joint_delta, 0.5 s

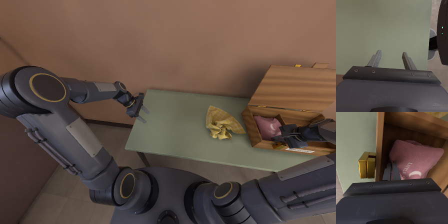R joints 42 25 -7 87 5 47 -159, 410 -551 52, 25 7 -97, 93 25 26, 4. L joints 4 20 -10 107 16 56 -112, 420 205 100, 1 -50 -87, -100 -1 0, 60. Torso joints 424. Base. Camera 47 11 651, 61 9 -79, 15 -99 0

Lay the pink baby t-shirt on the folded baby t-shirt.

R476499478505488495572515 B500500500
